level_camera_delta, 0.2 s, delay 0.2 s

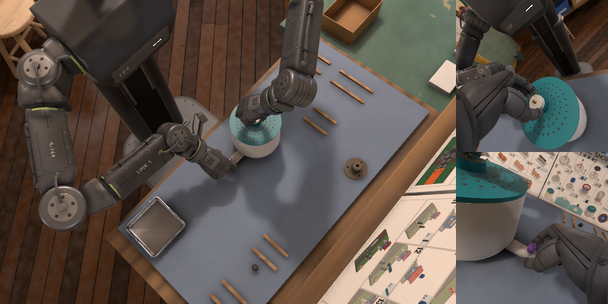R -104 1025 376, 24 94 25, 72 0 -69, 9, tips 14 24 104, 14 54 105, 6 37 53, -9 36 47, -18 35 42. L -31 901 451, 1 100 -1, 99 -1 -16, 22, tips 12 -19 104, 21 -54 105, 5 -53 105, -8 -35 48, -18 -35 43. Base. Camera 1904, -10 92 37, 99 11 0

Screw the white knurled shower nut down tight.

R500500500500500500491t499514496i501485495m500500500r500500500l500500500 L504499501501493501505t500502500i500497500m500497501r500501501l501501501 B500500500
